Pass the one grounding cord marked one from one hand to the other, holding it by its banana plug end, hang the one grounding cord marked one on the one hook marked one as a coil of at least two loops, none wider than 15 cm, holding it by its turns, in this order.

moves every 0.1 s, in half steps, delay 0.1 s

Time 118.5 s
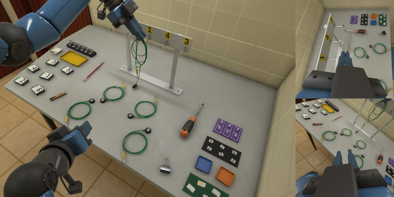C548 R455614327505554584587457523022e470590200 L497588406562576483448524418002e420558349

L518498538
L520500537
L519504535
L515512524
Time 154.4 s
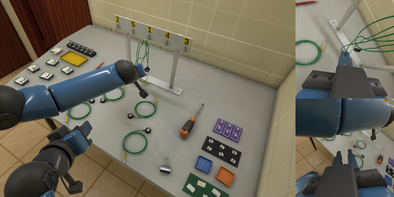C548 R455614327505554584587457523022e470590200 L489634407517569571593465511002e418581315

L466498505498544517500
L464498506499546519500
L464498506499550519500
L465498507497552520500
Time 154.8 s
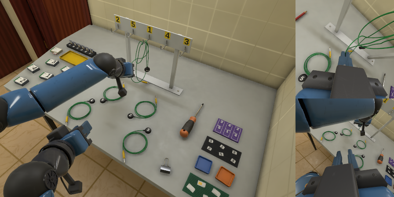C548 R455614327505554584587457523022e470590200 L482634408530572563596476483002e410584314

L467498511497550520500
L466500514497550520500
L468502513497550520500
L470502512499548519500
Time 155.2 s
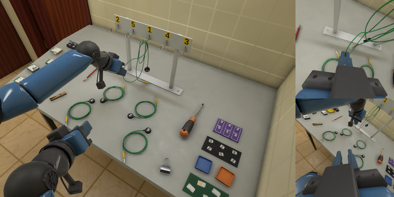C548 R455614327505554584587457523022e470590200 L474634411540578548585489448002e405585317

L470502512499546519500
L472500511499544519500
L473500510498538517500
L481500508498528513500
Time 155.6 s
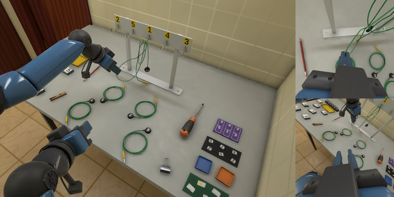C548 R455614327505554584587457523022e470590200 L468634413543584533563498422002e404582323

L489500504499518507500
L494500501
L497500499500502500500
hold
